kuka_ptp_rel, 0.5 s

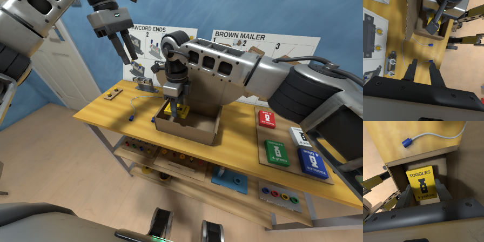R joints 88 -9 -83 60 -95 95 -14, 463 105 85, 0 0 -100, 99 -13 0, 55. L joints 94 44 -63 70 97 -114 -65, 506 275 238, -3 -24 -97, -99 12 0, 32. Torso joints 342. Base. Head 12 47. Camera 118 17 395, 67 14 -73, 21 -98 0

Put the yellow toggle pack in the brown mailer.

R: PTP_REL {A1 -5.26, A2 -0.27, A3 -3.83, A4 -0.96, A5 -2.97, A6 -5.24, A7 -0.49}
R: GRIP(45.1)
